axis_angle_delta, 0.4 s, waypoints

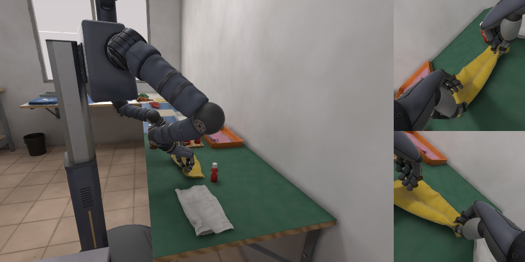R 297 -187 50, 15 0 -99, 97 -17 15, 0, tips 16 40 125, 22 52 126, 3 46 125, -13 47 122, -28 49 109. L 326 -18 51, 4 -6 -100, -87 49 -6, 33, tips 14 -22 124, 22 -71 126, 3 -70 125, -13 -70 122, -28 -72 109. Base. Camera -113 -931 522, 50 80 -33, 85 -52 3

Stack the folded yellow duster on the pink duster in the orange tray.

right rotation: 0.56 0.76 0.33 0.1; thumb: 0.6 4.5 -2.8; index: -0.4 -2.7 -1.4; middle: 0.2 -1.1 -0.7; ring: 0.0 0.0 0.0; little: 0.0 0.0 0.0
left position: -0.1 0.1 -0.1; gripper: 3.2; thumb: 0.1 -0.1 0.0; index: 0.0 0.1 -0.1; middle: 0.0 0.0 0.0; ring: 0.0 0.0 0.0; little: 0.0 0.0 0.0
base: 0.0 0.0 0.0
